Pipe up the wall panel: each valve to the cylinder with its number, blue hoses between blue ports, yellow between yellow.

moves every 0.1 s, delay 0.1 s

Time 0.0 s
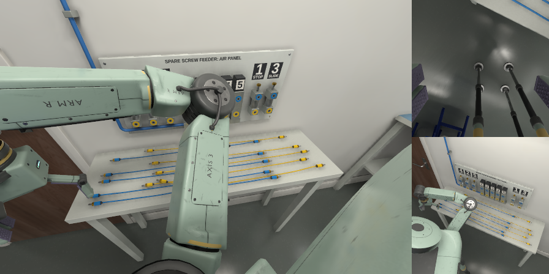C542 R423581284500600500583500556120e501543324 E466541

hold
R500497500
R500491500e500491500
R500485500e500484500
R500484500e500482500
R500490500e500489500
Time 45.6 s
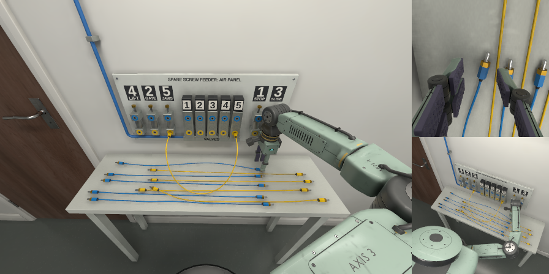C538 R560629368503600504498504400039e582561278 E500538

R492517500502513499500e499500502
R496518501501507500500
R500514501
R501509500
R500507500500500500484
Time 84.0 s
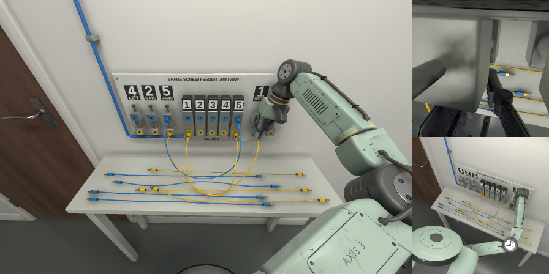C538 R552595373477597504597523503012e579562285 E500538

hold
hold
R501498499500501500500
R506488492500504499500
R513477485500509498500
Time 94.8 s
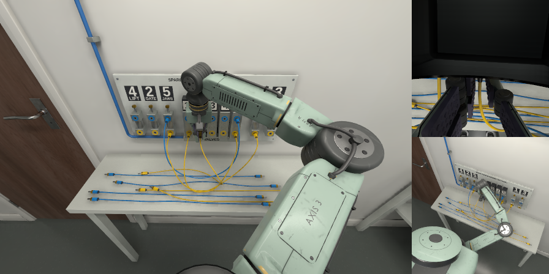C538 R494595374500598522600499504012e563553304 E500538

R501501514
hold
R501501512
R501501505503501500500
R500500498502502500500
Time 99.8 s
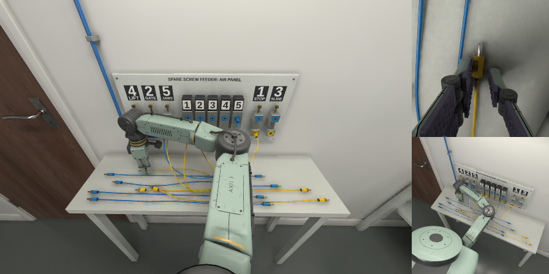C538 R433635366498600499483500599019e519578334 E500538

R501501499
hold
R500503499
R500504499
R500505499
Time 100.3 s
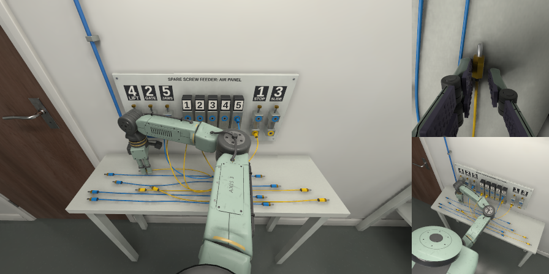C538 R433636366498600500483500599019e519578334 E500538

R500504500
hold
R500503500500500500481
hold
hold
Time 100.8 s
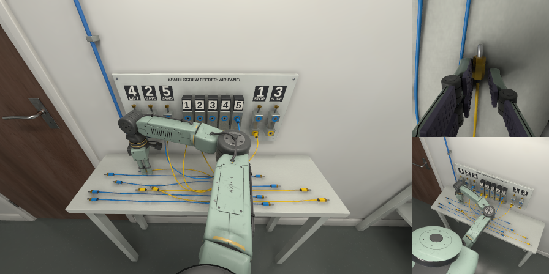C538 R433637366497600499483500599017e519579334 E500538

hold
hold
hold
hold
hold
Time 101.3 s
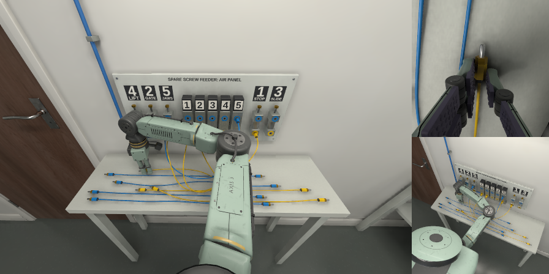C538 R433637365498600499483500599013e519579334 E500538

hold
hold
R501490498501503500500
R502476494501508500500
R504461486502517500500e509477496
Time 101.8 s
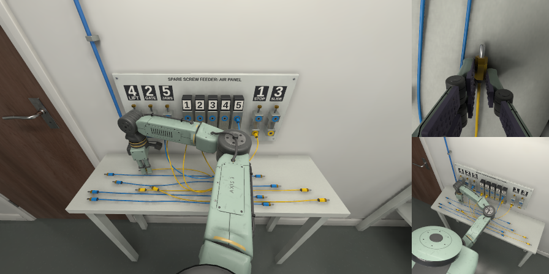C538 R434634365497600500486499599012e520578333 E500538

R505457480503525500500e511470494
R506457477504530499500
R506460476504532499500
R507463478503532498500
R507463479503533498500e500469492
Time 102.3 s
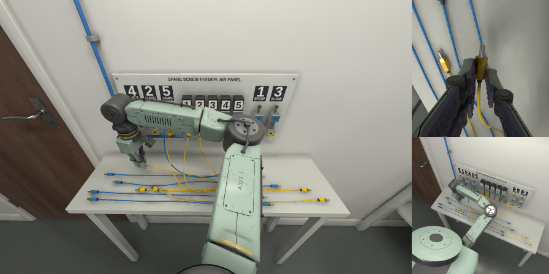C538 R437613354500600508533493594012e524565331 E500538

R506465480503532498500e497467491
R506464480503533497500e495466490
R507464483503533497500e493468490
R507462486502534496500e491468489
R509459493502533496500e490468488
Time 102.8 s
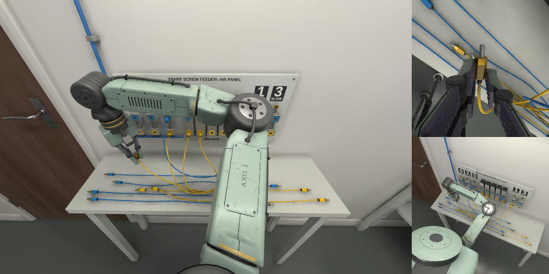C538 R440594345510599511579485560012e523549326 E500538

R509458503501532496500e488470487
R510458518501533496500
R510466532501531495500
R507488545501521496500
R504511551501511498500e482510510
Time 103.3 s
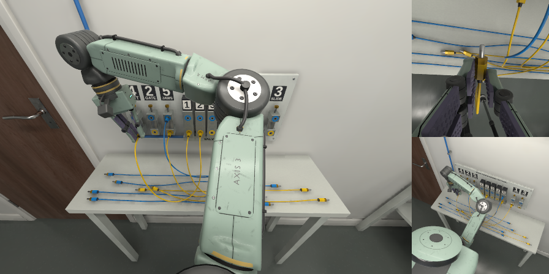C538 R445575352521598503597478509012e516535321 E500538

R502533541e492518512
R501542525501500500500e500519511
R500539514e503518509
R500528510e502513506
R500516506
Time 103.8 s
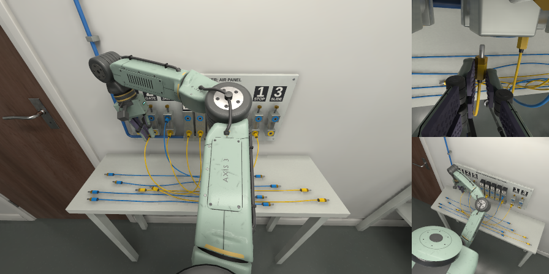C538 R446591368523597502597477503012e512543326 E500538

hold
hold
hold
R499502503
R499503506
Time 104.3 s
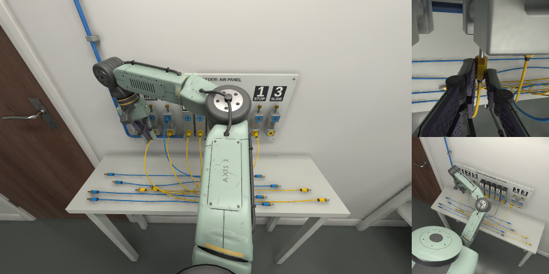C538 R446593369523597503597477504012e512544327 E500538

R499504508
R500504508
R500502509501499500500
R501501512502498500500
R501500515
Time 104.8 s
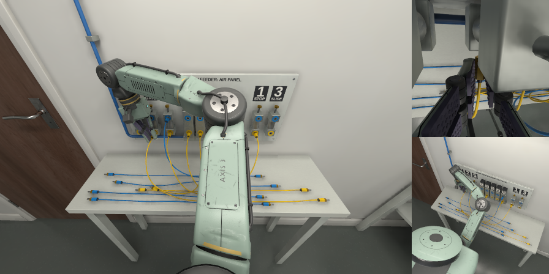C538 R445595373523597503597477505012e510546328 E500538

R501500517503499500500
R501501517
R501501516
hold
R501501512
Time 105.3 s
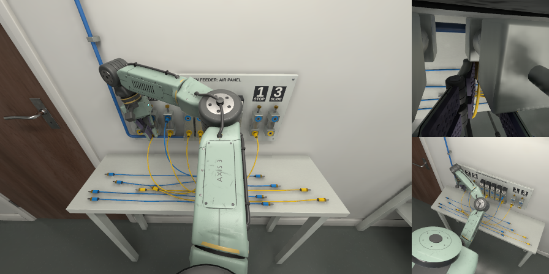C538 R445595376523597502597477506013e508548329 E500538

R500500505503501501500
R500500498501502501500e504495497
R500500496
hold
hold
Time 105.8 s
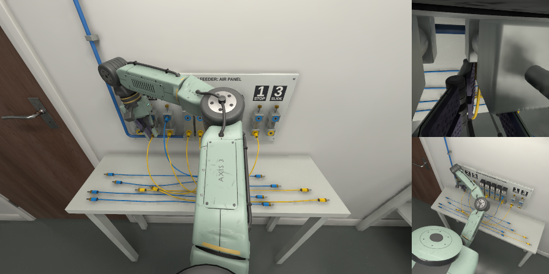C538 R445594375522597504597478504012e509546327 E500538

R500499497499500500511
hold
hold
hold
R499499499
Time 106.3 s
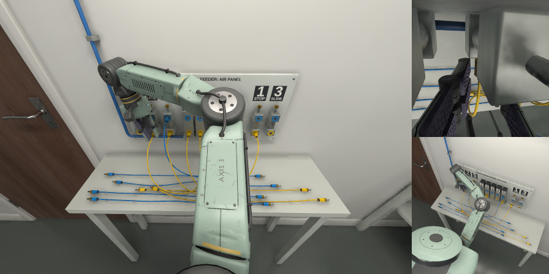C538 R445594374522597503597478504023e510546328 E500538

R494488494500497500500
R485478488500491501500
R469477484500481503500
R457486484499473504517e479496500
R452500486498468504500e477503503
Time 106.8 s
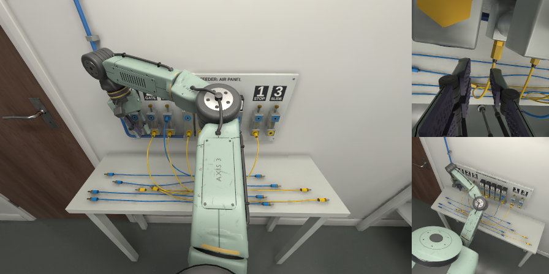C538 R437587369519598507596480522023e507544327 E500538

R454511489498467504500e479510505
R457520490498466505500e482517507
R461523492497467505500e484518507
R463526492496466504500
R465528493496466504500
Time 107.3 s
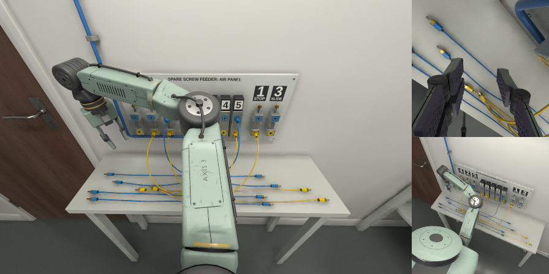C538 R414595364506599509568489573040e496549329 E500538

R467532493496467503500
R468536494496466503500e481525505
R470541494496468502500e480526504
R474543495496471502500e482526503
R482541496497478501500e488523502
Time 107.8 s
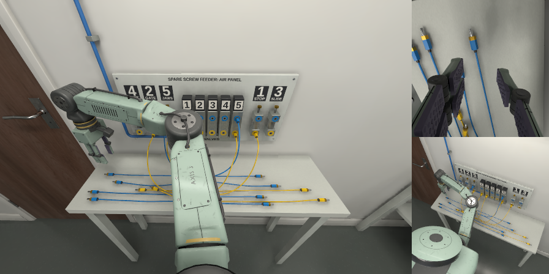C538 R398613360498600503516498599040e486562332 E500538

R490533499498486501500
R496518499499493501500
R499506500500498500500
hold
hold
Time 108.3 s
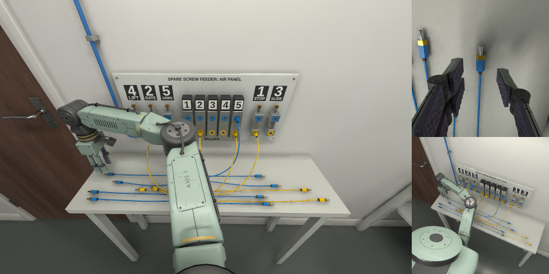C538 R394624360497600500498500600040e482570333 E500538

R505509500500501500481
R509518500500502500500
R509524500500503500500
R506523499
R503519499
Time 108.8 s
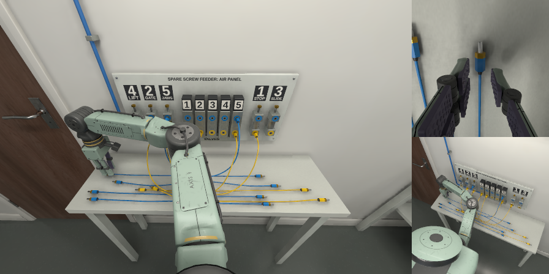C538 R397631359498600500501500600022e485573334 E500538

R501514500
R500509500
R500506500e500500500
R500503500e500499500
Re499498500
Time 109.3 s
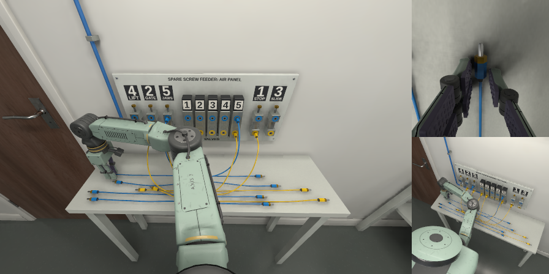C538 R397637359497600500501500600021e486577335 E500538

hold
R500502500500500500479
hold
hold
hold
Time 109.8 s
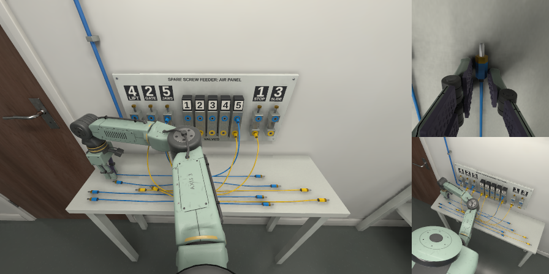C538 R397637359498600499501501600016e485576335 E500538

hold
hold
hold
hold
hold
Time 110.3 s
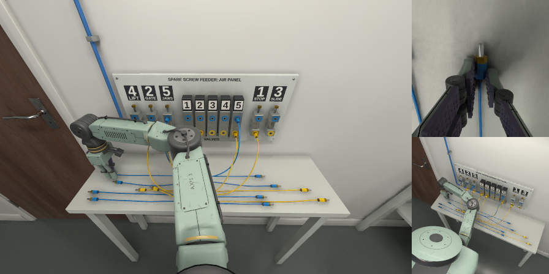C538 R397637359498600499501501600012e485576335 E500538

hold
R505489501501502500500
R512475500501506500500
R524459497500511501500
R535454495499517500500e533475500
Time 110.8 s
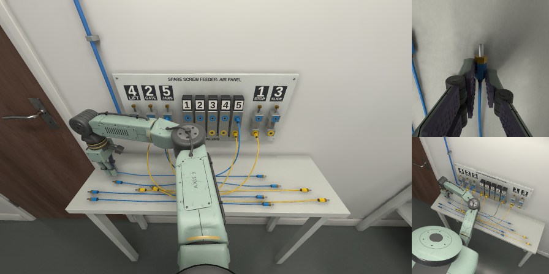C538 R400630359497600501507499600012e488574335 E500538

R542452494499522500500e540470497
R545452493499525499500e542470494
R548452492499527499500e543472491
R547454493499528499500e541473488
R549454492499531499500e542472485
